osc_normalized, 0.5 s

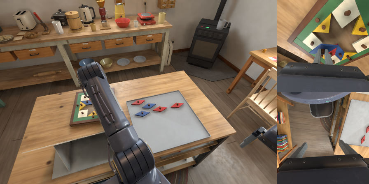R 377 2 398, 0 0 -100, 0 100 0, 110. L 66 810 88, -9 18 -98, -91 -42 0, 12. Base. Head 62 46. Camera 9 72 803, 33 61 -72, 88 -47 0

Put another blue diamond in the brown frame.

[0.000, 0.000, 0.000, 0.000, 0.000, 0.000, -1.00, -0.080, 0.034, -0.054, 0.003, 0.008, 0.038, 0.86, 0.000, 0.000, 0.000, 0.000, 0.000]
